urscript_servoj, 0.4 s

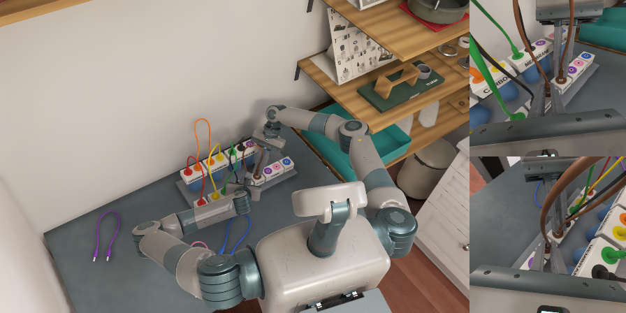R joints 78 20 -101 55 120 -77 -106, 658 -94 86, -36 37 -86, 72 69 0, 13. L joints 49 24 -86 109 1 -64 70, 634 -35 80, 73 -35 -58, -44 -90 0, 13. Torso joints 800. Base. Camera -345 375 1559, 59 -21 -78, -30 -95 3
servoj([1.3546, 0.3461, -1.7639, 0.9670, 2.0997, -1.3445, -1.8475]) # right
rq_move(229) # right
servoj([0.8619, 0.4267, -1.4942, 1.9020, 0.0223, -1.1128, 1.2175]) # left
rq_move(229) # left
set_torso([0.800])
set_base([0.000, 0.000, 0.0000])

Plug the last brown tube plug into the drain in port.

servoj([1.3509, 0.3436, -1.7651, 0.9632, 2.0970, -1.3406, -1.8501]) # right
rq_move(254) # right
servoj([0.8599, 0.4238, -1.4948, 1.8890, 0.0283, -1.1051, 1.2154]) # left
rq_move(255) # left
set_base([0.000, 0.000, -0.0002])
